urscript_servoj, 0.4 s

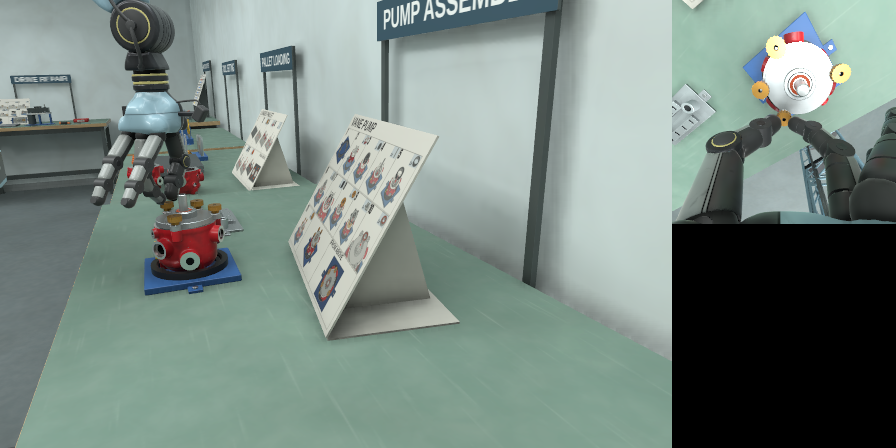R joints -5 13 -24 136 10 31 107, 468 -125 147, 1 0 -100, -70 -71 0, 8, tips 0 -16 176, 30 126 155, 0 16 178, -30 126 155. Torso joints 528. Base. Camera 378 -1063 338, 40 87 -28, 91 -42 -2
servoj([-0.0811, 0.2352, -0.4117, 2.3809, 0.1829, 0.5462, 1.8697])
rq_move(241)
set_thumb([0.000, -0.016, 0.176])
set_index([0.030, 0.126, 0.155])
set_middle([0.000, 0.016, 0.178])
set_ring([-0.030, 0.126, 0.155])
set_torso([0.528])
set_base([0.000, 0.000, 0.0000])

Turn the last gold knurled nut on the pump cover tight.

servoj([0.0602, 0.2241, -0.2586, 2.3821, 0.1176, 0.5382, 1.1719])
rq_move(242)
set_index([0.030, 0.126, 0.156])
set_middle([0.000, 0.015, 0.178])
set_ring([-0.030, 0.125, 0.156])
